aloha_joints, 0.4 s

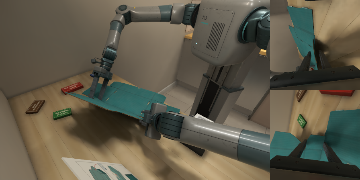R joints 90 32 -120 95 -123 26 -47, 726 -85 922, 45 44 -78, -56 -53 -63, 75. L joints 57 57 -80 107 -69 43 2, 529 146 925, 1 -77 -63, 45 57 -69, 36. Torso joints 796. Base. Camera 727 563 1405, -28 -77 -57, -94 33 2
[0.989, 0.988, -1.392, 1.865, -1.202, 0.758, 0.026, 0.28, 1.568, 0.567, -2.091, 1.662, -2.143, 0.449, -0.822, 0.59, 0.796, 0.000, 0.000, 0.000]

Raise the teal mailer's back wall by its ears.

[0.988, 0.986, -1.392, 1.862, -1.200, 0.759, 0.023, 0.12, 1.555, 0.569, -2.093, 1.659, -2.155, 0.442, -0.825, 0.54, 0.795, 0.000, 0.000, 0.000]
